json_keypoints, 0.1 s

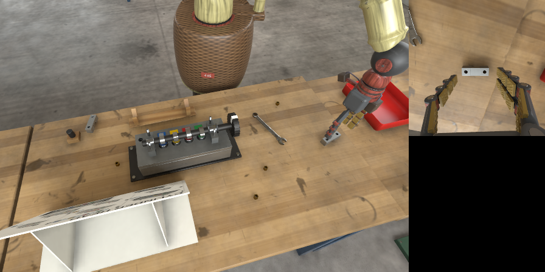R 488 493 70, 1 1 -100, -64 77 0, 88. Base. Camera 1027 107 705, -57 -8 -82, -14 99 -1
{"arm": {"points": [487.0, 492.0, 190.3, 522.3, 451.3, 70.2, 453.0, 534.3, 70.4]}, "base": [0.0, 0.0, 0.000]}

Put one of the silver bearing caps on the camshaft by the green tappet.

{"arm": {"points": [487.5, 489.8, 181.0, 521.6, 448.1, 60.9, 454.5, 532.8, 61.1]}}
